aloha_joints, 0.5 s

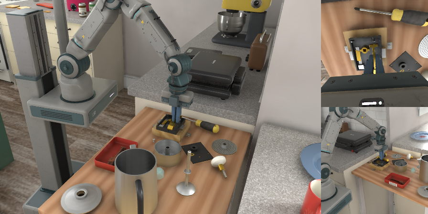R joints 2 33 -17 100 12 50 -105, 563 -129 911, 0 0 -100, 99 -16 0, 5. Torso joints 482. Base. Camera 737 -1060 1493, -22 84 -49, 96 26 3
[0.034, 0.568, -0.295, 1.738, 0.212, 0.867, -1.832, 0.04, 0.482, 0.000, 0.000, 0.000]

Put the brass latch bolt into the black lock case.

[0.041, 0.595, -0.284, 1.752, 0.220, 0.827, -1.838, 0.00, 0.482, 0.000, 0.000, 0.000]
